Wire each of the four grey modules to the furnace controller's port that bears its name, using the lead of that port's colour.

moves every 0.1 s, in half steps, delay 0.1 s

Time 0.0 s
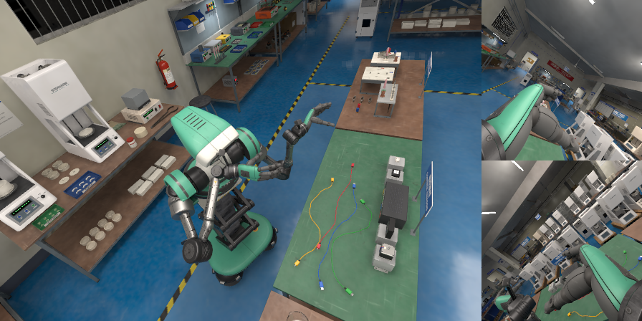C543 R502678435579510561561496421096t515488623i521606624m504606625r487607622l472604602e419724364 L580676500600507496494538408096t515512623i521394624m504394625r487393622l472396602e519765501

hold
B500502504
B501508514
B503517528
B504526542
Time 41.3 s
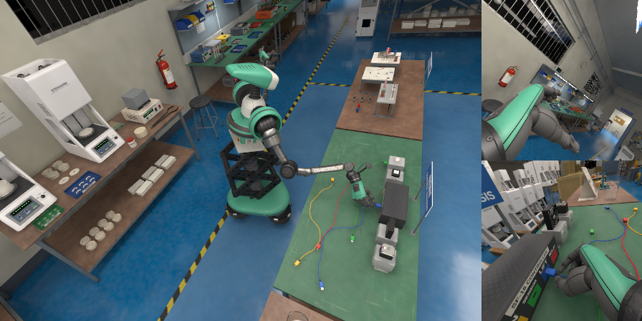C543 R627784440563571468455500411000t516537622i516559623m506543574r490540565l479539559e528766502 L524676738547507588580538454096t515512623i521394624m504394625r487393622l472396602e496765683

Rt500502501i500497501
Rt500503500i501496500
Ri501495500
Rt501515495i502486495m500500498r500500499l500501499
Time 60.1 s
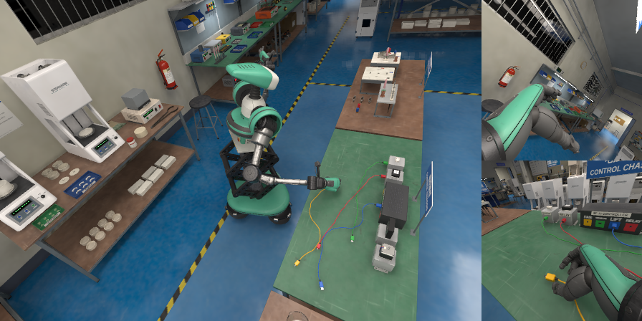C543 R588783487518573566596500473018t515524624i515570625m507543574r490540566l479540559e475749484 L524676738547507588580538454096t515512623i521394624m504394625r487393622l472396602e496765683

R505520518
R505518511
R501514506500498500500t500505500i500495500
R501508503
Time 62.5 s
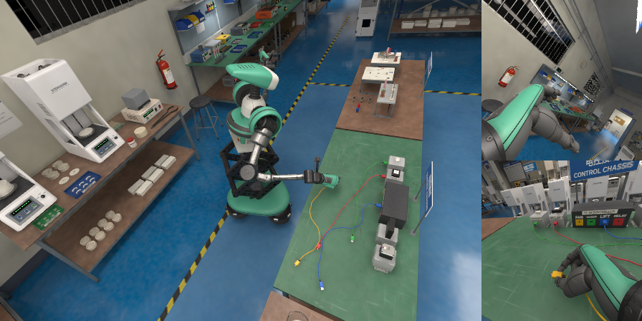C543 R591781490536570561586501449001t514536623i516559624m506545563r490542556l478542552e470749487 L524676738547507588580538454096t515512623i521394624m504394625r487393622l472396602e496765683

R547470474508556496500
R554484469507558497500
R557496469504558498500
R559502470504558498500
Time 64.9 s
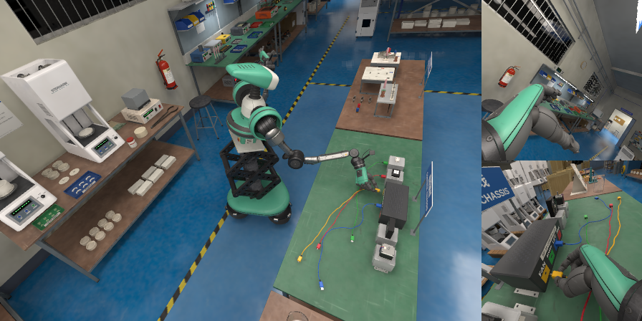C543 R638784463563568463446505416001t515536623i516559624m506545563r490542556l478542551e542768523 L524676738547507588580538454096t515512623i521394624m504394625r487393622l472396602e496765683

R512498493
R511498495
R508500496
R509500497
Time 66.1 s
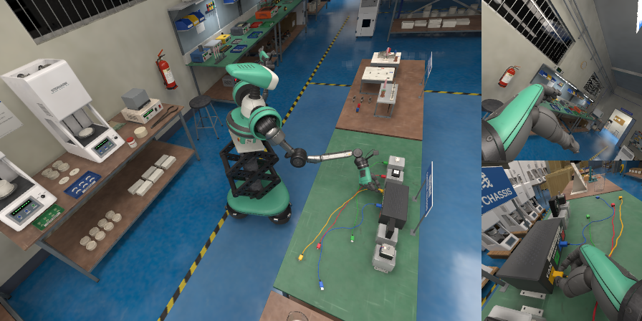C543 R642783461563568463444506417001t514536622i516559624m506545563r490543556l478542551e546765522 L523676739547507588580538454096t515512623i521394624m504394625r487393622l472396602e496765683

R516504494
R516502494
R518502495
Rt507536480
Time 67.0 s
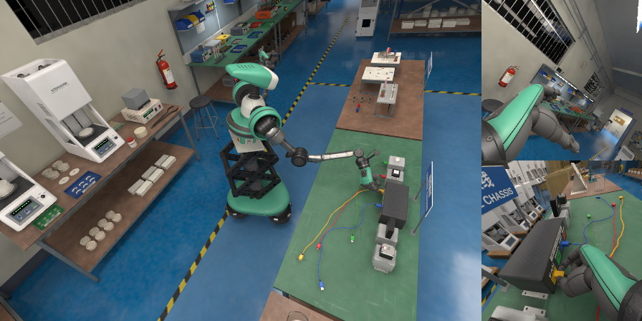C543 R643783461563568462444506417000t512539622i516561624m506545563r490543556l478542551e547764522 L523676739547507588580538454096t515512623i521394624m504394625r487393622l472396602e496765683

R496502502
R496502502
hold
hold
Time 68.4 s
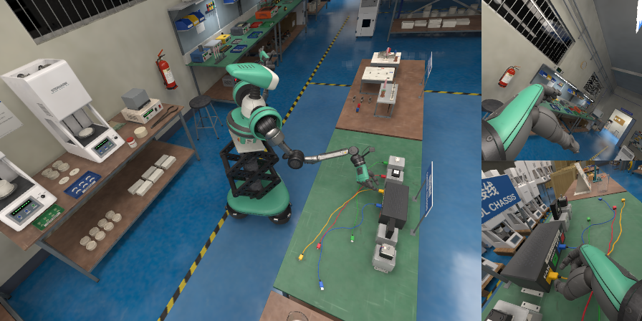C543 R638777464567567467451506413014t514528623i515570625m506543566r490542558l478541553e540768523 L524676739547507588580538454096t515512623i521394624m504394625r487393622l472396602e496765683

R457450529498456499500m500501504r500500502e429526476
R457452529498450499500i500499500m500500502r500500502l500500502e427520473
R458454530498446499500m500500502
R457454531498446499500m500500502r500500502
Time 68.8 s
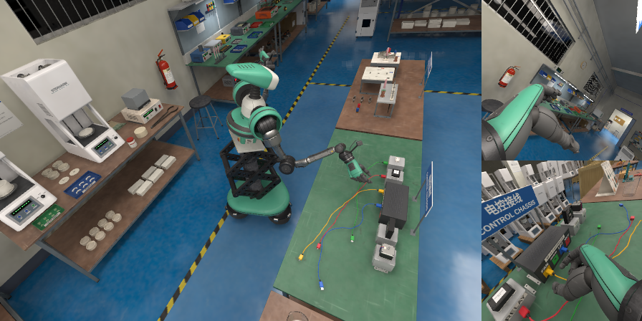C543 R629767471574566489480506402018t515524624i515570626m506543572r490541562l478539557e526774518 L524676738547507588580538454096t515512623i521394624m504394625r487393622l472396602e496765683

R457454531498446496500r500500502l501500502
R457454531499446497500
R459454533499446497500r500499501
R461456534499446497500r500499501
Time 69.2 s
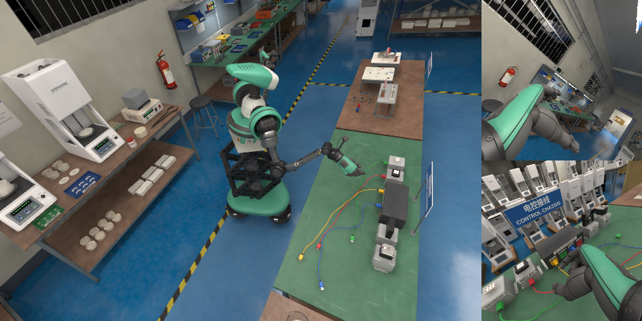C543 R620757479574565518521504402018t515524624i515570625m506543574r490541565l479539559e513775512 L524676738547507588580538454096t515512623i521394624m504394625r487393622l472396602e495765683

R461458534499446497500e466486461
R461458534501446498500e473484461
R461458534501446498500
R461458536502446497500
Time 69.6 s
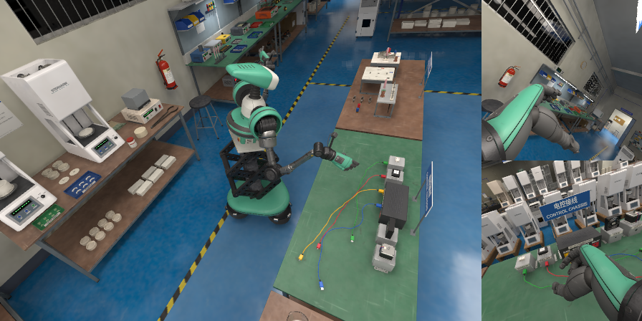C543 R612749487564565542553503415018t515524624i515570625m506543574r490540566l479539560e505772504 L524677738547507588580538454096t515512623i521394624m504394625r487393622l472396602e496765683

R461460536502446497500
R461460536501446498500
R463460538501446498500
R463462538501446498500
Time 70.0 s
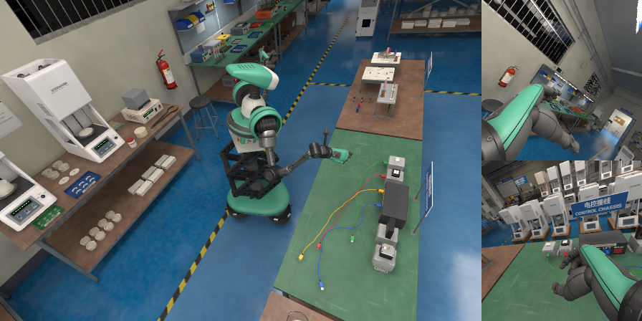C543 R601739497540563566585501447018t515524624i515570625m506543574r490540566l479539560e505769498 L524676738547507588580538454096t515512623i521394624m504394625r487393622l472396602e496765683

R462462539503446499500
R463462540503446499500
R463462540503450499500
R460466541503454499500e515476474
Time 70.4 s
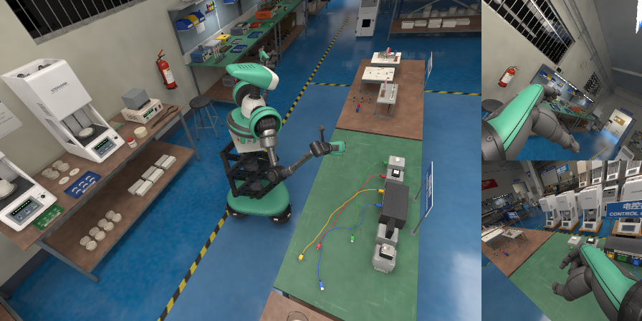C543 R592730507512563577599500485018t515524624i515570625m506543574r490540566l479539560e510764492 L524676738547507588580538454096t515512623i521394624m504394625r487393622l472396602e496765683

R462470539503462499500e500474471
R466472537503470499500e500480478
R474480528502480501500e500486486
R482486519502488501500e495490489
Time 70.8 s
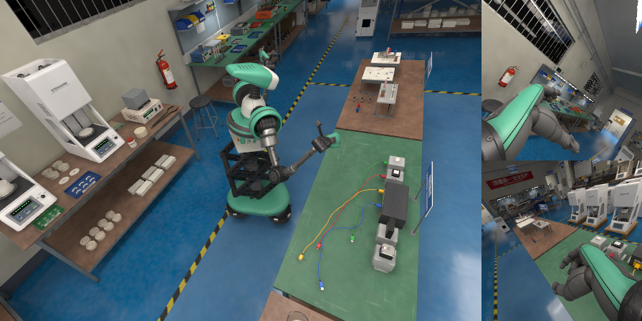C543 R583724515490562578599499514018t515524624i515570625m506543574r490540566l479539560e512759487 L524676738547507588580538454096t515512623i521394624m504394625r487393622l472396602e495765683

R490494508
R496498502
R500500500
hold
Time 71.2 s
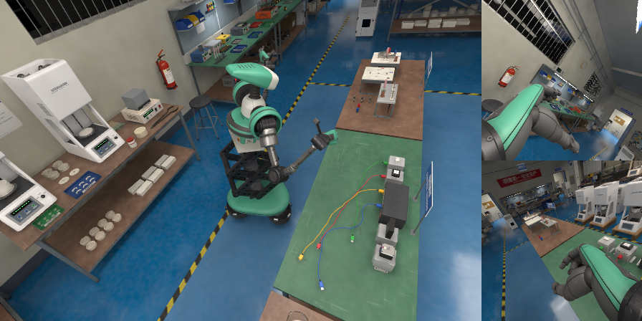C543 R580722518485561578598499519018t515524624i515570625m506543574r490540566l479539560e511758486 L524676738547507588580538454096t515512623i521394624m504394625r487393622l472396602e495765683

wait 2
B499498497
B496492487
B490484472
B484476457
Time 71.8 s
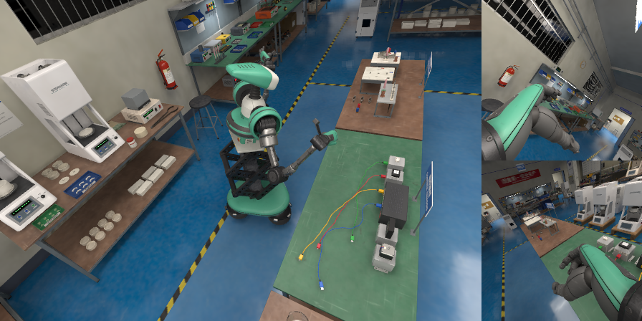C543 R579722516486562578598500517018t515524624i515570625m506543574r490540566l479539560e510758484 L526677737549508587579538452096t515512623i521394624m504394625r487393622l472396602e497765681

B479469444
B476464436
B474461430
B473461428
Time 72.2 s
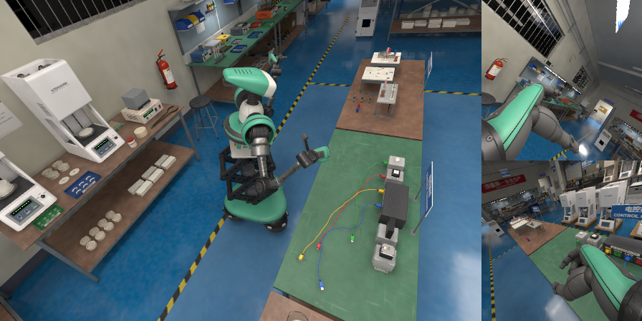C543 R562722484499561579600500502018t515524624i515570625m506543574r490540566l479539560e488758464 L544676711562507578571538441096t515512623i521394624m504394625r487393622l472396602e506765661

B474462429
B476464434
B479468442
B483474453
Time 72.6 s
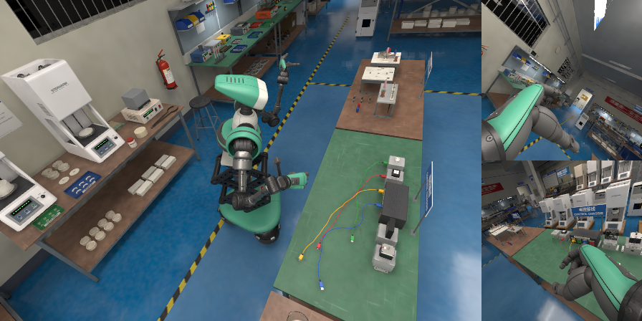C543 R531722448516561578598499481018t515524624i515570625m506543574r490540566l479539560e455758444 L561676673577507564557538427096t515512623i521394624m504394625r487393622l472396602e514765633

B488481466
B493489480
B498495490
B500492488
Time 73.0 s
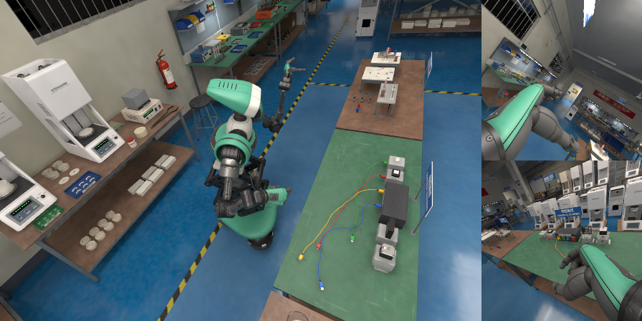C543 R512722432524561576595499470018t515524624i515570625m506543574r490540566l479539560e437758436 L567676652583507555549538421096t515512623i521394624m504394625r487393622l472396602e516765618

B499483475
B498473459
B496465446
B495458437
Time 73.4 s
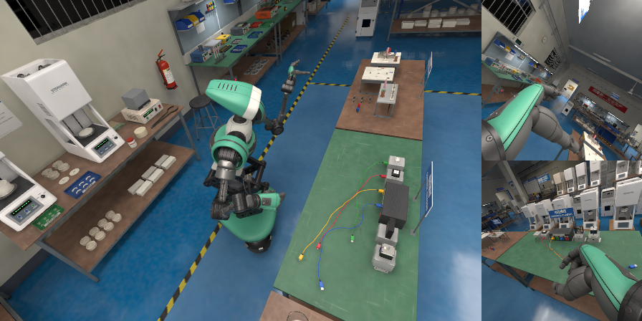C543 R503722422529562573593500463018t515524624i515570625m506543574r490540566l479539560e427758431 L574677639587508548542538418096t515512623i521394624m504394625r487393622l472396602e519765606

B495455431
B495454428
B495454428
B495456432
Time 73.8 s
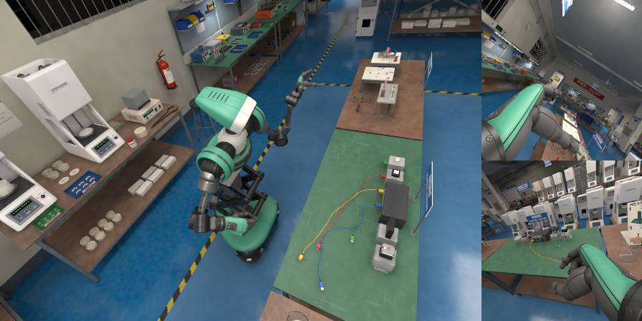C543 R474722398542561567585500448018t515524624i515570625m506543574r490540566l479539560e398758419 L582676598594507533528538412096t515512623i521394624m504394625r487393622l472396602e523765572

B496461440
B496468450
B498476462
B499485476
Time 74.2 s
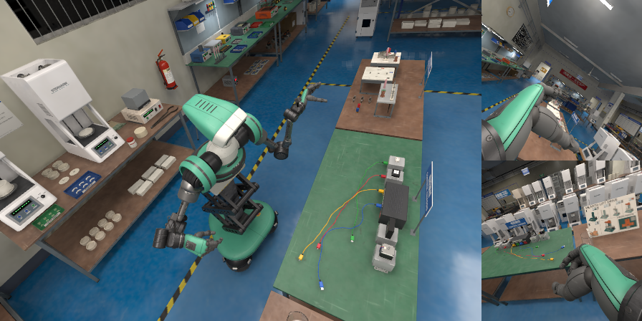C543 R435722376555561557572500431018t515524624i515570625m506543574r490540566l479539560e369758414 L582676550599507512509538408096t515512623i521394624m504394625r487393622l472396602e521765541

B500493489
B502494490
B506488479
B510479463
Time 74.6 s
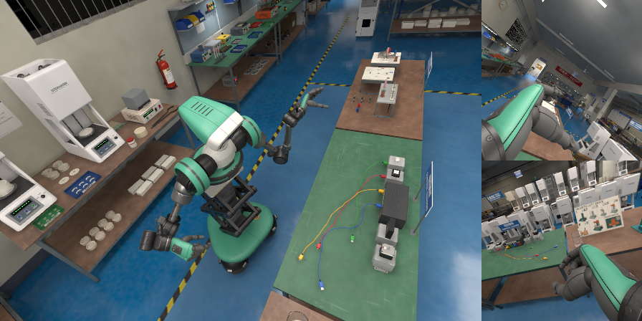C543 R426722373558561554568499427018t515524624i515570625m506543574r490540566l479539560e362758414 L582677539599507507504538407096t515512623i521394624m504394625r487393622l472396602e520765533

B513470450
B516463439
B517459432
B517457428
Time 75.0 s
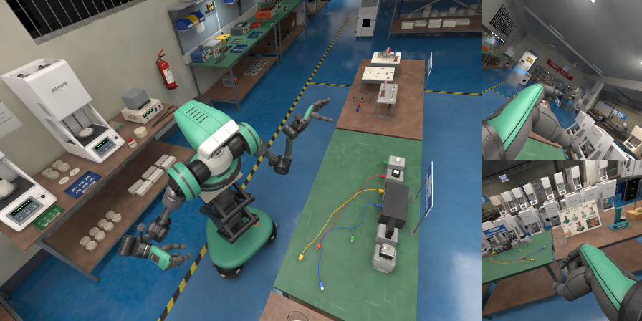C543 R403722361565561545557500418018t515524624i515570625m506543574r490540566l479539560e345758411 L581677503599507493490538408096t515512623i521394624m504394625r487393622l472396602e519765506

B517457428
B516459431
B515464438
B513469447
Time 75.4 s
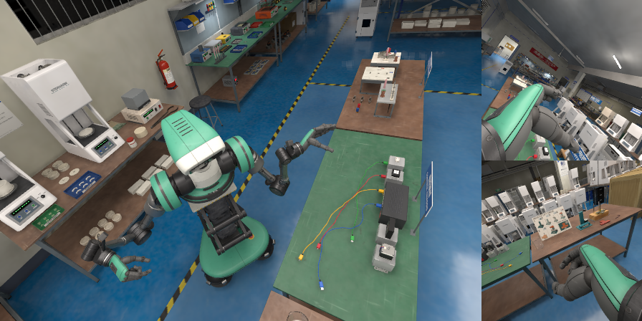C543 R365722350573561530539500408018t515524624i515570625m506543574r490540566l479539560e320758411 L569676451596507472471538412096t515512623i521394624m504394625r487393622l472396602e510765468

B510476459
B507485473
B503494488
hold
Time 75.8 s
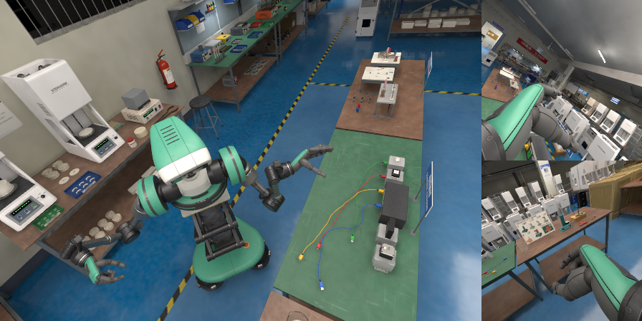C543 R342722348577561521527500404018t515524624i515570625m506543574r490540566l479539560e305758414 L557676421591507460460538417096t515512623i521394624m504394625r487393622l472396602e500765446

hold
hold
hold
hold
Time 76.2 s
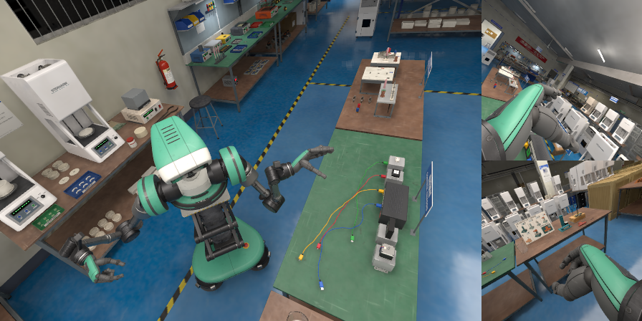C543 R342722349576561520526499403018t515524624i515570625m506543574r490540566l479539560e305758415 L558677422591507459460538417096t515512623i521394624m504394625r487393622l472396602e500765445

Li499500500m500505500r500501500
Li497500500m500529496r500518501l500505503
Li496500500m501553477r501547490l503533506
Li495500500m502551460r502562461l507560489
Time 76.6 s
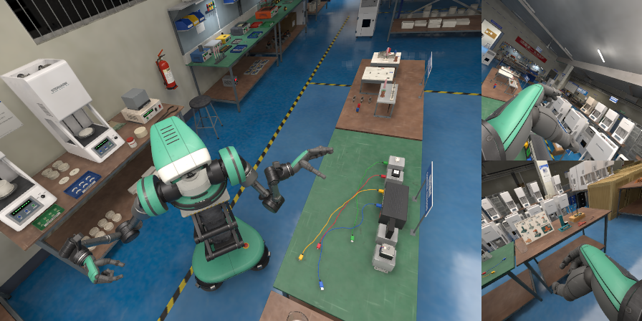C543 R342722348576561520526500403018t515524624i515570625m506543574r490540566l479539560e305758415 L557676421591507459460538417096t515512623i520394624m504405625r487399622l472397603e500765445

Lm502529457r502542450l507556459
Lm501509473r501515459l502527455
Lm500501490r501502482l501504474
Lm500501497r500500494
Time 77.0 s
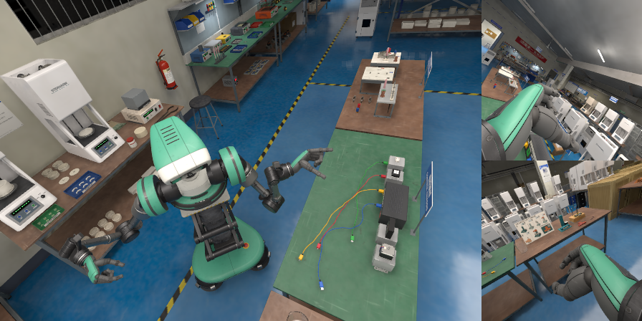C543 R342722348576561520526500403018t515524624i515570625m506543574r490540566l479539560e305758415 L557676421591507459460538417072t515512623i515395624m506456578r490459573l479463570e500765445

Lr500500498l501500498
hold
Ll500500498
Ll500500498
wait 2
L514516500499506502500t500497501i500509502l500499499
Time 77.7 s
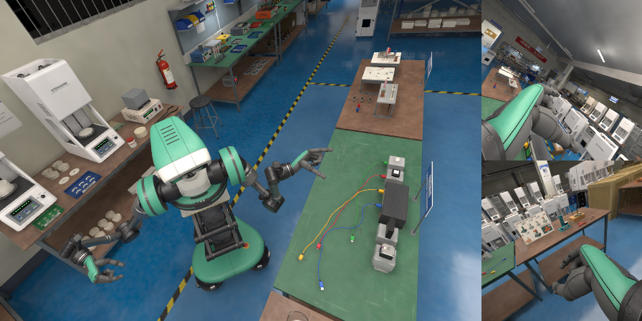C543 R342722348576561520526500403018t515524624i515570625m506543574r490540566l479539560e305758415 L557676421591507459460538417072t515512623i515395624m506457575r490460566l479461561e500765445

L530536498498514506500t500491502i500514502
L542556499498522511500t500489501i500516501
L547572498498528513500t500488500i500512500
L552592498499534516500t500490500i500511500e448538559
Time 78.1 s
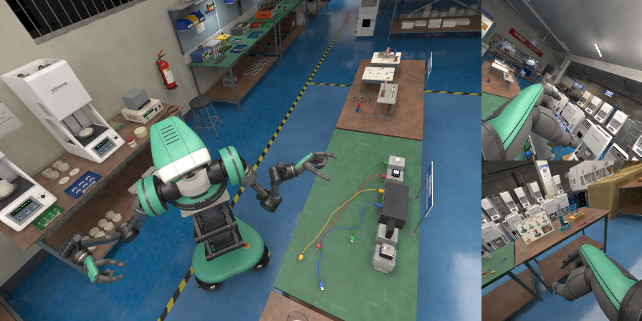C543 R342722348576561520526500403018t515524624i515570625m506543574r490540566l479539560e305758415 L563684420586510451450535421056t515504625i515409626m506457575r490460566l478461560e495769449

L555606496501538517500t500489500i500512500e449534572
L555612496502540518500t500488500i500511500e456524576
L553616497505542521500t500490500i500510500e466514579
L550618497508542520500t500490500i500506500e479504585
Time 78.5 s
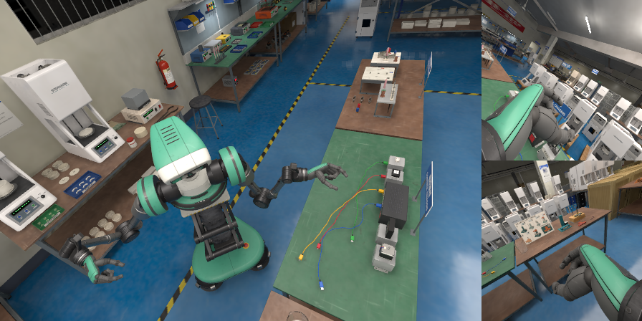C543 R342722348576561520526500403018t515524624i515570625m506543574r490540566l479539560e305758415 L572703419571519432430529435037t515492625i515422626m506457575r490460566l478461560e485776463

L547618498510540521500t500491500i500504500e496492589
L544618496513540521500t500498499i500506499
L543618493517542518500t501485497i502519495m500500498r500500498l501500498
L542620492522542517500t500497500i500499500m500499500r501500500l501500500
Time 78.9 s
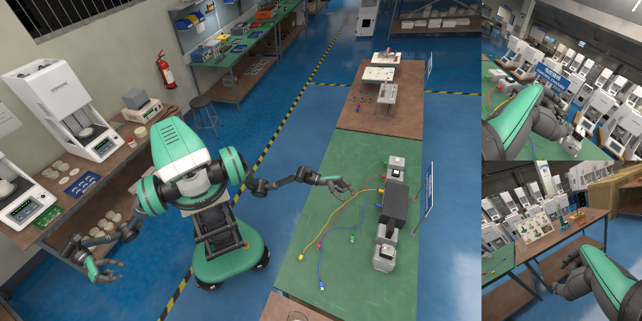C543 R342722348576561520526500403018t515524624i515570625m506543574r490540566l479539560e305758415 L583732417540534415408519465021t515480624i515431625m506457575r490460566l478461560e483774481

L540618491525542517500t500492499i500503499m500500499r500500499l501500499
L535616487526542515500t499504501i499490502m500500501r500500501l500500501
L531612487528542512500
L524598485530540508500
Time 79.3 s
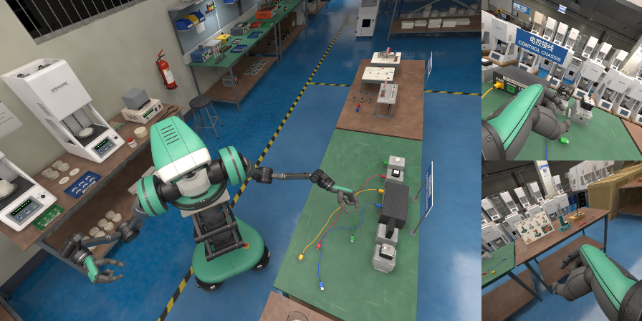C543 R342722348576561520526499403018t515524624i515570625m506543574r490540566l479539560e305758415 L590757415507551414401510498011t515472624i516436624m506457574r490460565l479461559e493765496

L517582485530538506500
L511562488524532504500
L507546490521526502500
L503530492514516500500
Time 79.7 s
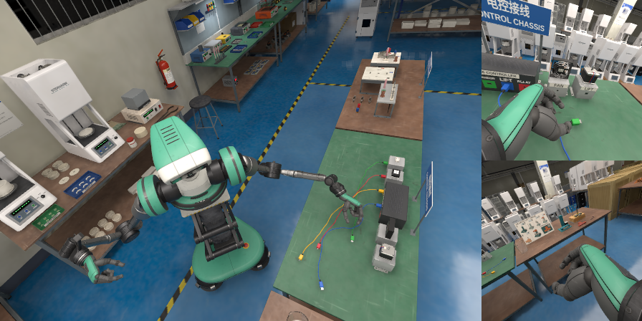C543 R342722348576561520526499403018t515524624i515570625m506543574r490540566l479539560e305758415 L593775413484565426403503524018t515476624i515430625m506457574r490460566l479461560e505756494

L501516496507508500500
L498508499
hold
hold
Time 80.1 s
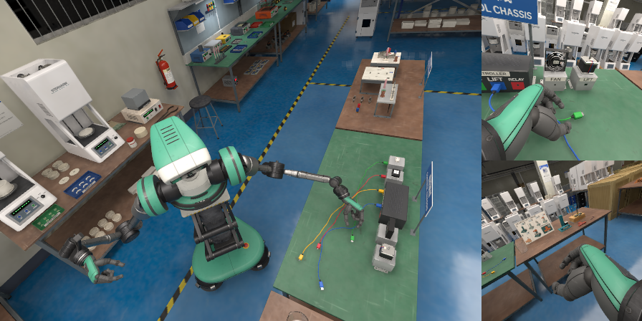C543 R342722348576561520526500403018t515524624i515570625m506543574r490540566l479539560e305758415 L593781412476571433406500534018t515476624i515430625m506457574r490460566l479461560e508754492

hold
L498502489
L493506478
L490510472
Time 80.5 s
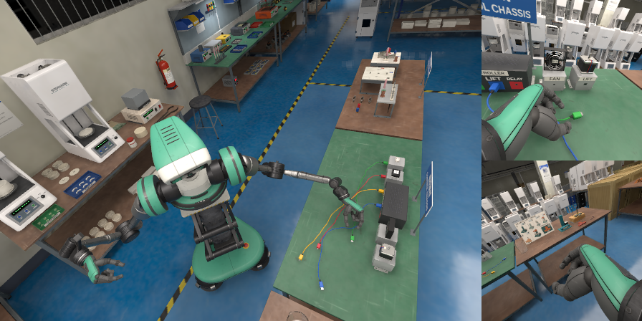C543 R342722348576561520526499403018t515524624i515570625m506543574r490540566l479539560e305758415 L593782410476571433406500534018t515476624i515430625m506457574r490460566l479461560e508755492

L491514470
L493516474
L493520478500502500500
L494518484
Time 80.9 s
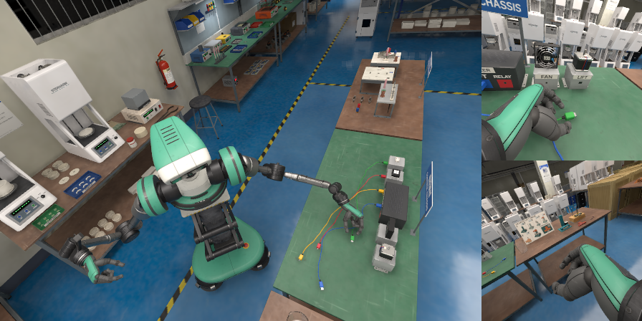C543 R342722348576561520526500403018t515524624i515570625m506543574r490540566l479539560e305758415 L591785404476571434406500534018t515476624i515430625m506457574r490460566l479461560e508756490

L498516489
L499512494
L498510496
L498508499
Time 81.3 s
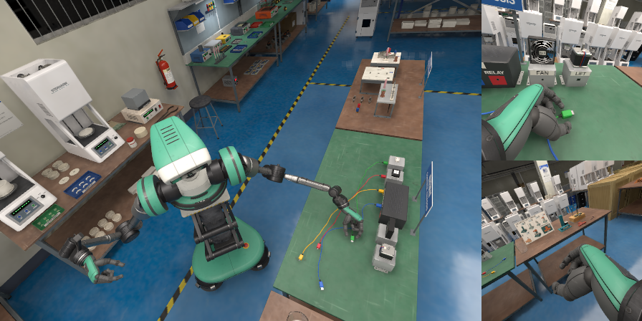C543 R342722348576561520526500403018t515524624i515570625m506543574r490540566l479539560e305758415 L590788402475571434406500535018t515476624i515430625m506457574r490460566l479461560e508757488

L500506500
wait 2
L500498500
Lt500497500i500502500
L501496498t500495500i500504500
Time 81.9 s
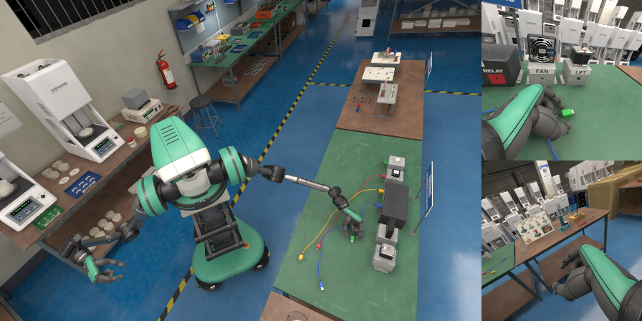C543 R342722348576561520526499403018t515524624i515570625m506543574r490540566l479539560e305758415 L590789402475571434406500535018t515476624i515430625m506457574r490460566l479461560e508757488

Li500505500
Lt501491498i501509498m500500499r500500499l500500499
Lt500499500i500501500m500499500r500501500l500501500
Lt500493498i500507498m500500499r500500499l500500499
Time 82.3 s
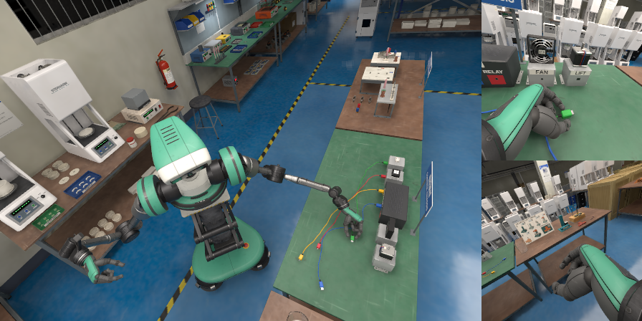C543 R342722348576561520526500403018t515524624i515570625m506543574r490540566l479539560e305758415 L590789402475571434406500535009t515470624i516436625m506457574r490460566l479461559e508757487

Lt501486495i502515495m500500497r500500497l501500497
Lt500499501i500501501m500500501r500499500l501500500
Lt500493498i501507498m500500501
Lt502476490i504524489m500500498r500499499l500500499
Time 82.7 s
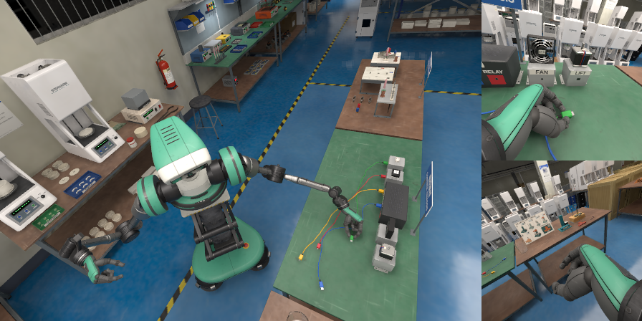C543 R342722348576561520526500403018t515524624i515570625m506543574r490540566l479539560e305758415 L590789402475571434406500535003t516466623i516440624m506457572r490460564l479461558e508757487

Lt505460479i508538477r500500497
Lt505461479i507538477m500500497l501500497
Lt506462479m500500497r500500497l501499498
Lt507462478m500500497r500500497l501499498
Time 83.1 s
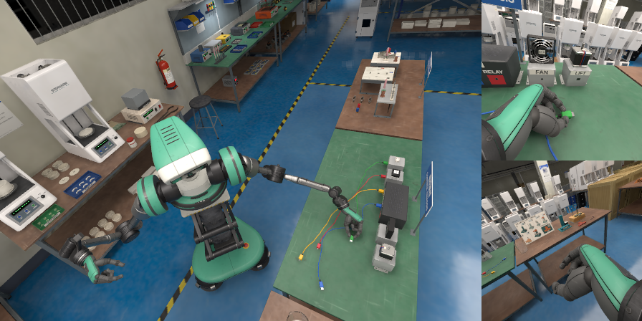C543 R342722348576561520526500403018t515524624i515570625m506543574r490540566l479539560e305758415 L590788401475571434406500535000t514464623i517441624m506457570r490460563l479461557e508757487

Lm500500497l500500498
Lm500500497r500500497l500500498
hold
Li508539476m500500497r500499497l500499498
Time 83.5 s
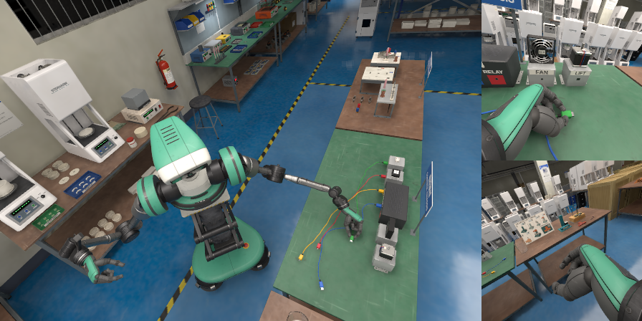C543 R342722348576561520526500403018t515524624i515570625m506543574r490540566l479539560e305758415 L590788401475571434406500535000t514463623i516440625m506456566r490460559l479460553e508757487

hold
hold
Lm500499499r499499499l500499499
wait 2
L499486504500490500500
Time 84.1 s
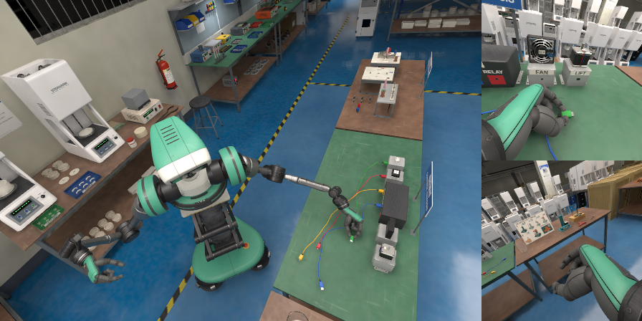C543 R342722348576561520526500403018t515524624i515570625m506543574r490540566l479539560e305758415 L590788401475571434406500535000t514463623i516440624m507455563r490458556l478459551e508757487

L501470510497480501500
L503456521496472502500
L509450537496464502500
L519452561494454501500
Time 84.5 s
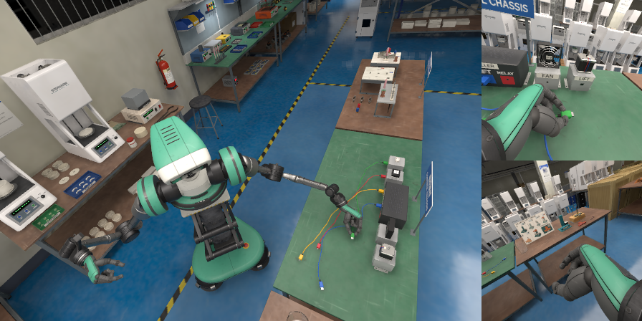C543 R342722348576561520526500403018t515524624i515570625m506543574r490540566l479539560e305758415 L591784403482570431403500526000t514463622i516440624m507455563r490458556l478458551e506757492

L529462582492448502500
L534474593494446501500
L539488593496446502500
L544498592497444501500
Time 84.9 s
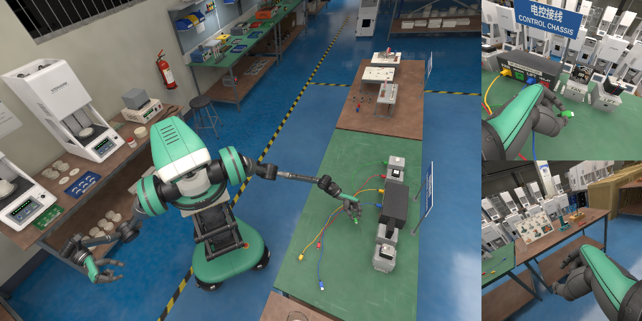C543 R342722348576561520526499403018t515524624i515570625m506543574r490540566l479539560e305758415 L598774420510567426401499486000t514463622i516440624m507455563r490458556l478458551e497761496

L548506590497444501500
L551512585499444502500
L556516581501446503500
L561520570502446504500
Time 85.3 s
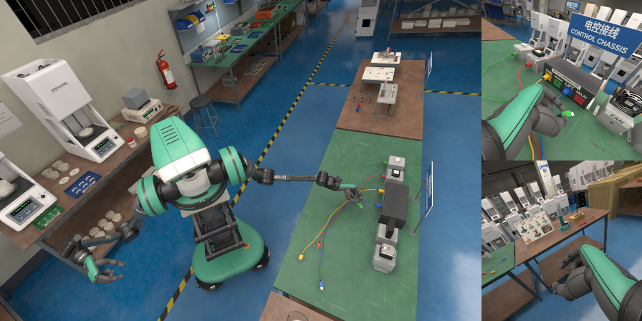C543 R342722348576561520526499403018t515524624i515570625m506543574r490540566l479539560e305758415 L609775440539565435415498447000t514463622i516440624m507455563r490458556l478458551e493767491

L566524556504444505500e539496442
L566524535504446505500
L559520516504452505500
L545514501502460504500
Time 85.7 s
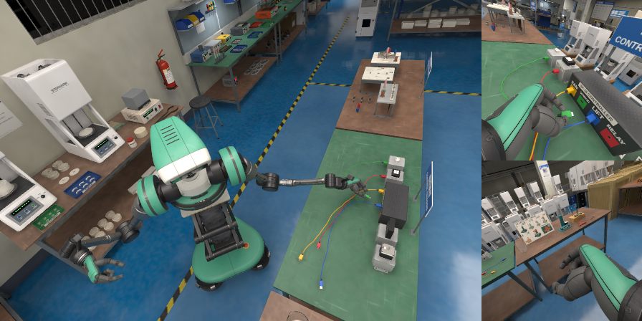C543 R342722348576561520526500403018t515524624i515570625m506543574r490540566l479539560e305758415 L623779454559567456442497418000t514463622i516440624m507455563r490458556l478458551e500766479

L533510493502468504500
L520504492502480504500
L512500493502490501500
L505502496500496500500
